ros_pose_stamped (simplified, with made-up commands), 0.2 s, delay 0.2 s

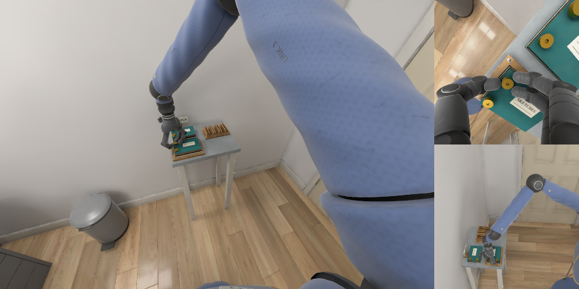R 808 144 41, 1 0 -100, 75 -66 1, 20, tips 0 -22 158, 15 20 160, -15 21 160. Base. Camera 140 -12 588, 75 -10 -65, -13 -99 0
pose: {position: {x: 0.8085, y: 0.1438, z: 0.0412}, orientation: {x: 0.912, y: 0.410, z: 0.006, w: 0.001}}
gripper: {position: 0.0203}
thumb: {thumb_x: 0.0000, thumb_y: -0.0222, thumb_z: 0.1584}
index: {index_x: 0.0152, index_y: 0.0204, index_z: 0.1598}
middle: {middle_x: -0.0152, middle_y: 0.0207, middle_z: 0.1595}
base: {forward: 0.0000, left: 0.0000, turn_left: 0.000}

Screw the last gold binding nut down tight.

pose: {position: {x: 0.8078, y: 0.1441, z: 0.0381}, orientation: {x: 0.913, y: 0.408, z: 0.005, w: 0.001}}
gripper: {position: 0.0124}
thumb: {thumb_x: 0.0000, thumb_y: -0.0218, thumb_z: 0.1586}
index: {index_x: 0.0152, index_y: 0.0126, index_z: 0.1599}
middle: {middle_x: -0.0152, middle_y: 0.0135, middle_z: 0.1597}
base: {forward: 0.0000, left: 0.0001, turn_left: 0.000}
